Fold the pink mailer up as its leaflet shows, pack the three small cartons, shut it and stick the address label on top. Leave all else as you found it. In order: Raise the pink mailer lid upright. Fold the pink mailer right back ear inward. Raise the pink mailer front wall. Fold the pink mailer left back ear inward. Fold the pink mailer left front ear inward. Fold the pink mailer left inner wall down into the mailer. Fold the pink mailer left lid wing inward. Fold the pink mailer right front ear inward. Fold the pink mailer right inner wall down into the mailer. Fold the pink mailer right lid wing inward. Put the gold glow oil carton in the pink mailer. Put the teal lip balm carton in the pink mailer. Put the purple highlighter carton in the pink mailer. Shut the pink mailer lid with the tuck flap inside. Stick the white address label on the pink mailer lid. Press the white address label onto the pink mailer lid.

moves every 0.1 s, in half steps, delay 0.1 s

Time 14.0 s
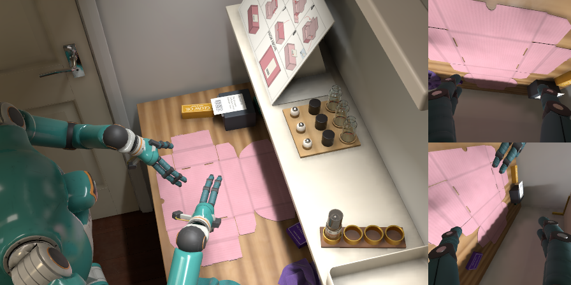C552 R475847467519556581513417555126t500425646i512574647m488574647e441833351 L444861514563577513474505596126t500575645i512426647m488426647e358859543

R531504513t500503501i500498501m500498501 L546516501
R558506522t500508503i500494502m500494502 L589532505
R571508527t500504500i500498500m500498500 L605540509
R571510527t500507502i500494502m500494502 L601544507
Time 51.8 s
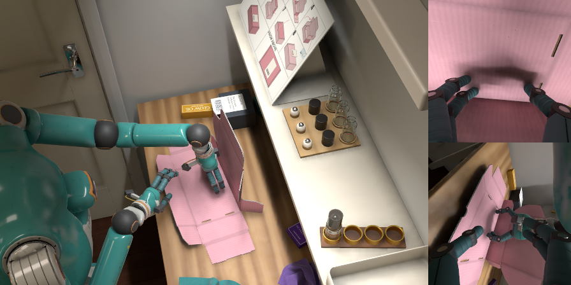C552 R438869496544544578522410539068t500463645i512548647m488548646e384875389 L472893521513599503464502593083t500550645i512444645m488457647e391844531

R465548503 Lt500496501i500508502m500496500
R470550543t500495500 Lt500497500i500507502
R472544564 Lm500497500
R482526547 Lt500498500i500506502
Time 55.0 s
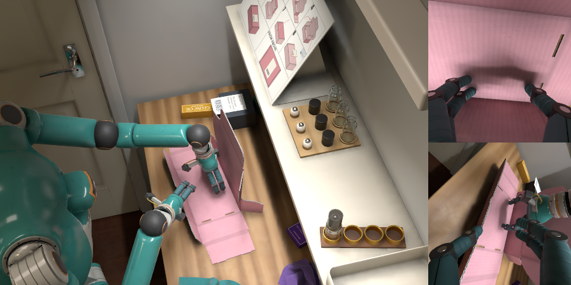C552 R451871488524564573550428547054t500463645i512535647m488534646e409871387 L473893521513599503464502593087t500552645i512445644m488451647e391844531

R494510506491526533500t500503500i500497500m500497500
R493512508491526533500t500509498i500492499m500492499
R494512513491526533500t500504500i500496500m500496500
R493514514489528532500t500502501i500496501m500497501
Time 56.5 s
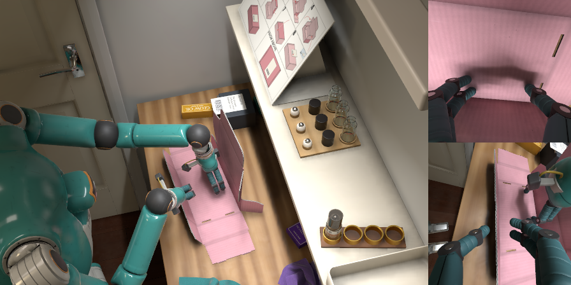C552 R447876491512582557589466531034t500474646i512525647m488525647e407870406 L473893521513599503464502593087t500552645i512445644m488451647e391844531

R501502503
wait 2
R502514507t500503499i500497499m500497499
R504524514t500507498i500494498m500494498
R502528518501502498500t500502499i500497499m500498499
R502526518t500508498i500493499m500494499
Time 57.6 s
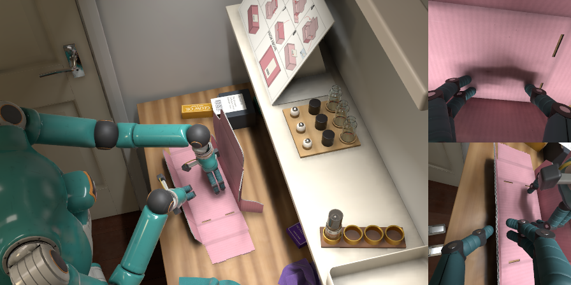C552 R447883496513581557589465530021t500480645i512519647m488519646e405870406 L473893521513599503464502593087t500552645i512445644m488451647e391844531

R503518510t500504500i500495500m500495500
Rt500506500i500495500m500495500
Ri500495500m500495500
Rt500505500i500495500m500495500
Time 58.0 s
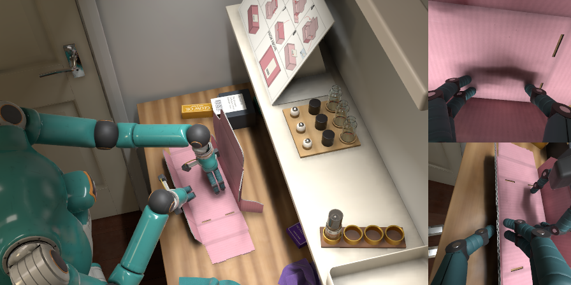C552 R447887498513581557589465530011t500485646i512513647m488514647e405870407 L473893521513599503464502593087t500552645i512445644m488451647e391844531

Rt500505500i500494500m500495500
Rt500505500i500494500m500495500
Rt500501500i500495500m500495500
Rt500505498i500496498m500497499
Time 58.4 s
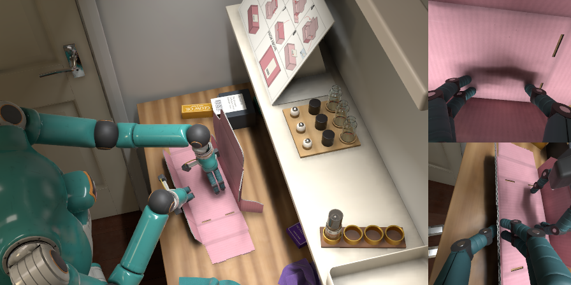C552 R447887498513581557589465530001t500490646i512508647m488509647e404870407 L473893521513599503464502593087t500552645i512445644m488451647e391844531

Rt500515492i500489494m500490495
Rt500524486i500483490m500484491
Rt500525485i500482490m500483491
Ri500482490m500483491
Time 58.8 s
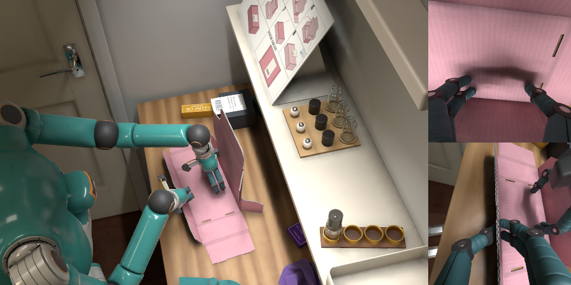C552 R447887498513581557589465530000t500492645i512506646m488506646e404870407 L473893521513599503464502593087t500552645i512445644m488451647e391844531

hold
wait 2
R504500501
R508498503497500509500
R511498504493500521500
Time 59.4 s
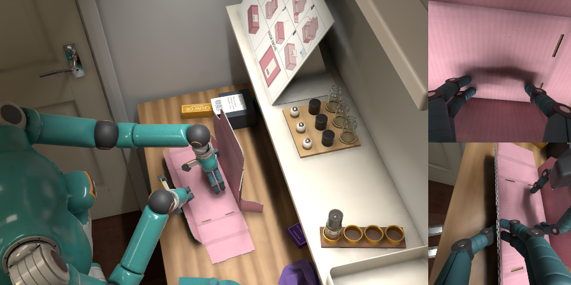C552 R447887498513581557589465530000t500492645i512506646m488506646e405870407 L473893521513599503464502593087t500552645i512445644m488451647e391844531

R515498505491502526500
R515498505492502525500
R509506503495500515500
R506516502 L487534502t500494501i500506502m500503500
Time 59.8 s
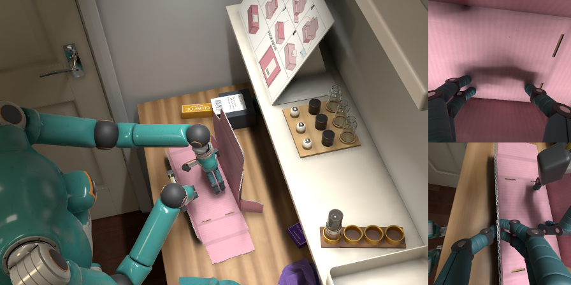C552 R449886499500585552593482531000t500492645i512506646m488506646e410867413 L473893521513599503464502593087t500552645i512445644m488451647e391844531

R502524501 L485500501t500490501i500509503m500507500
R503530499 L485460501501500504500t500483500i500514503m500512500
R503530499497500501500 L492426504497490501500t500477498i500520501m500517499
R503530499 L494412504491478501500t500480496i500517499m500515498
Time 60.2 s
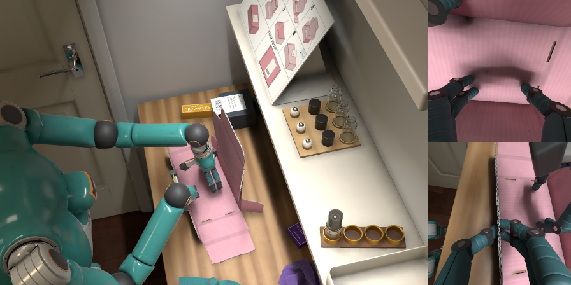C552 R449887499498585553594483531000t500493644i512506646m488506645e411867413 L470890521511599503464501593071t500543646i512452647m488457647e391844532

L480424514482456502500t500509500i500499499m500494500
L471432530475436504500t500511502i500498500m500494501e490496522
L470454545471428505500t500513502i500495501m500492501e481490544
L472474556471426505500t500502500i500500501m500499500e469484565
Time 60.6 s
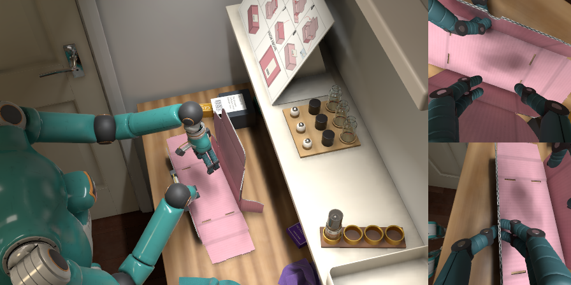C552 R449887499498585553594483531000t500493644i512507646m488506645e411867413 L466872524511599495437511577058t500537645i512461646m488462646e391842535

L474492569470426507500i500501500e457482576
L475500580468426506500t500497500i500504500m500503500e447480579
L475502584469426504500t500495500m500504500e442484571
L476502583471426505500t500497500i500503500m500503500e445498549
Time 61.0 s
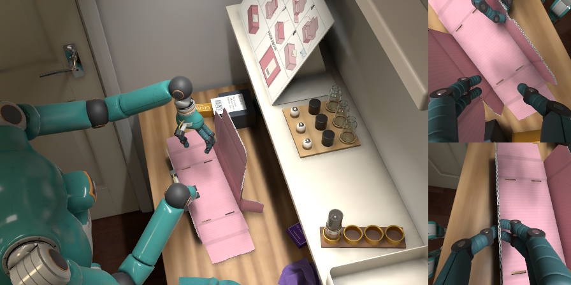C552 R449887499497585553594483531000t500493644i512507646m488506645e411867413 L460868537514597480407520530060t500539645i512462647m488461647e382838550

L480506571471426505500t500496500i500504500m500504500e454514524
L486514559471426505500t500489499i500509499m500508499
L498526548471426505500t500499500i500502500m500501500
L507540542471426505500t500492499i500507499m500507499
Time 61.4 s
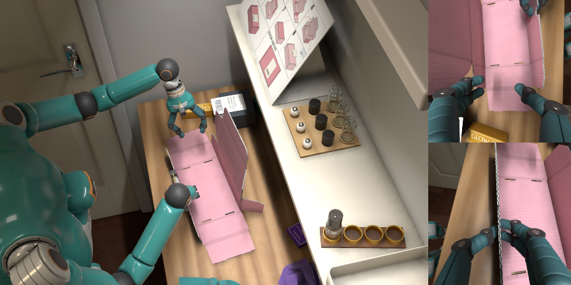C552 R449887499498585553594483531000t500493644i512507646m488506645e411867413 L456868552526592470405517473049t500533645i512467647m488467646e372839557

L517552537472426503500t500500501i500502500m500502500
L525558532473430504500t500496500i500503500m500503500
L540558524482454502500t500502500i500499500m500500501
L551552518493480502500t500502500i500499500
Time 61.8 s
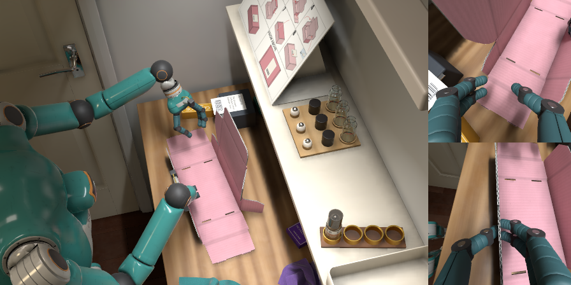C552 R449887499498585553594483531000t500493644i512507646m488506645e411867413 L459877560540586468433503426040t500529645i512471646m488471646e368846554

L538532511
L516512503
hold
hold
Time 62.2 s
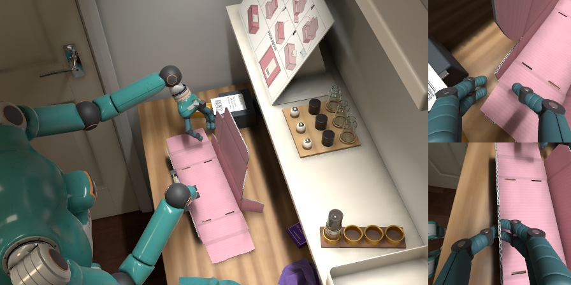C552 R449887499497585553594483531000t500493644i512507646m488506645e411867413 L466884562542585469440500420042t500530645i512471646m488471647e373844551

hold
hold
L503506503
L505508504500498500500
hold
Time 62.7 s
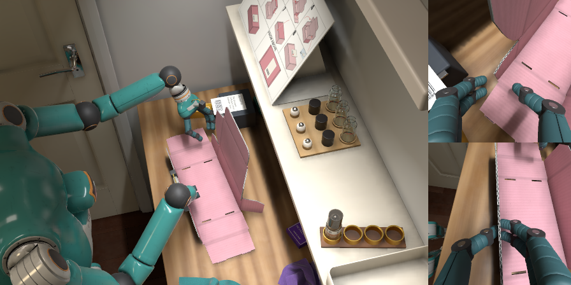C552 R449887499498585553594483531000t500493644i512507646m488506645e411867413 L466884562542585469440501420042t500530645i512471646m488471647e373844551

hold
hold
R504530499493500508500 L524514479
R508528501492500512500 L538524458
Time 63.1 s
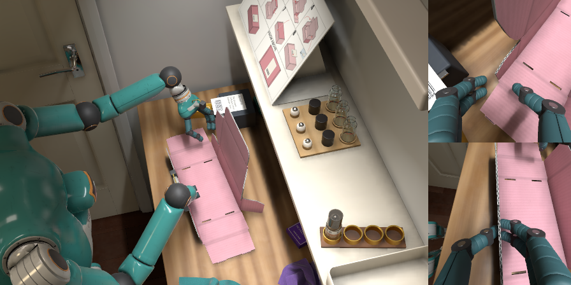C552 R449887499497585553594484531000t500493644i512507646m488507645e411867413 L466885562543585470441501419042t500530645i512471646m488471647e373845551

R508528501492500510500 L508520452500502500500
L466510459500502500500
L446504454500504500500
L452502443497506501500
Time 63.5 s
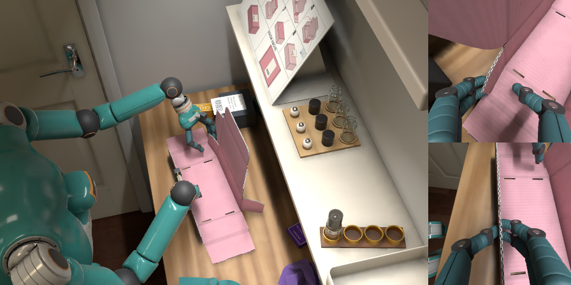C552 R450887500493586551594489532000t500493644i512507646m488506645e413865415 L465887552542585469440501420043t500530645i512471646m488470647e372849547

L473504431497506501500
L496506425i500502500
L517504427500504500500
L528502436500506500500
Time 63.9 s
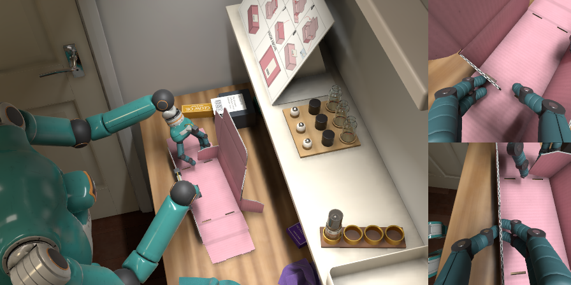C552 R450887500493586551594489531000t500493644i512507646m488506645e413865415 L460888538541585468438501422043t500530645i512469647m488470647e365856543

L538502452500506500500i500503500
L538502471499506502500
L510502508499510502500i500502500
L474500540500514500500
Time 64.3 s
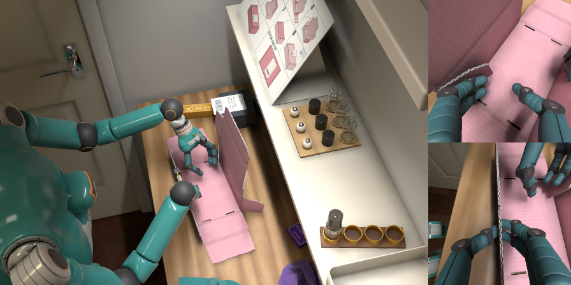C552 R450887500493586551594489532000t500493644i512507646m488506645e413865415 L467887528539585466434500425042t500530645i512472647m488470647e371855539

L448498565503520499500
L439494572509530499500i500499500
L442486563520548496500i500498500
L447478549527562495500
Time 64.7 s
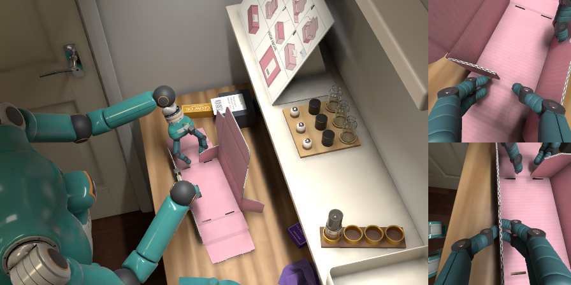C552 R450887500493586551594489531000t500493644i512507646m488506645e413865415 L456886541534587464421505439042t500530645i512472647m488470647e366854546

L450476540532566494500
L452474536532566494500i500499500
L451476532532568494500
L451480532532568494500
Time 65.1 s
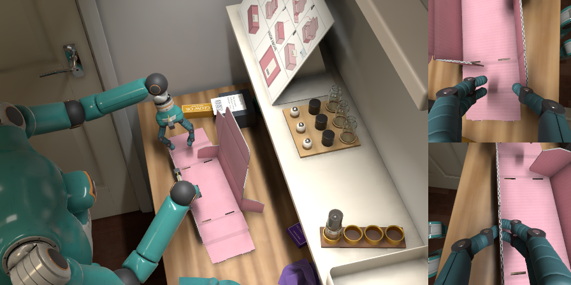C552 R450887500493586551594489531000t500493644i512507646m488506645e413865415 L444881550523593471403519486042t500530645i512471647m488470647e360847556

L448484533532568494500
L446486534532568494500
L448488529532566494500
L454494518532566494500
